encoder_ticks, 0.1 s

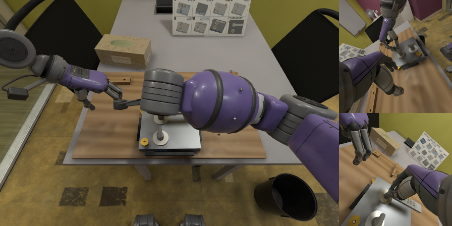R joints 84 19 -75 121 22 -106 81, 439 30 851, 0 0 -100, 100 1 0, 4, tips 15 38 124, 24 56 125, 6 56 125, -10 40 66. L joints 132 69 -120 114 114 -42 -46, 437 200 870, 0 0 -100, -26 97 0, 59, tips 15 -10 125, 24 -84 125, 7 -84 125, -10 -40 66. Torso joints 381. Base. Head 0 58. Camera 170 0 1246, 53 0 -85, 0 -100 0
3000,2259,1198,3427,2300,842,2966,4,15,38,124,24,56,125,6,56,125,-10,40,66,3551,2835,688,3346,3343,1571,1522,59,15,-10,125,24,-84,125,7,-84,125,-10,-40,66,381,0,0,2048,2049,2707

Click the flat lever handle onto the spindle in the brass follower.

3001,2257,1198,3430,2298,836,2967,13,19,30,125,24,62,125,6,62,125,-10,41,65,3551,2836,688,3346,3342,1571,1522,59,15,-9,124,24,-84,125,7,-84,125,-10,-40,67,381,0,0,2048,2049,2706
